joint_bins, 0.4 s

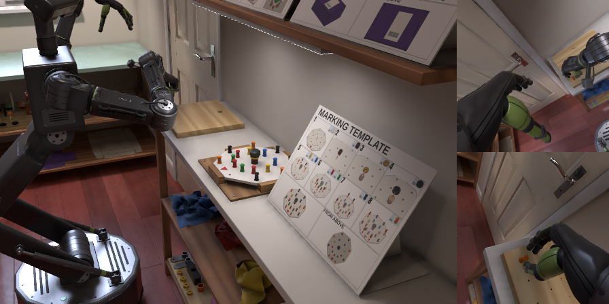R joints 72 19 -65 113 51 -83 42, 444 56 66, 6 5 -100, 75 66 8, 22, tips 15 28 125, 24 65 125, 6 66 126, -10 40 66, -21 39 59. L joints 147 51 -79 119 114 -106 73, 288 177 343, 0 0 -100, -100 0 0, 96, tips 15 12 123, 21 -106 124, 4 -106 125, -13 -107 122, -28 -104 102. Torso joints 326. Base. Camera -25 -1737 685, 35 84 -42, 92 -38 0

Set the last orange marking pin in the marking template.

126 129 127 129 126 129 128 55 128 130 128 128 126 128 128 126 128 128 128 128 128 128 128 128 128 128 128 128 128 128 255 128 128 128 128 128 128 128 128 128 128 128 128 128 128 128 128 128 128 128
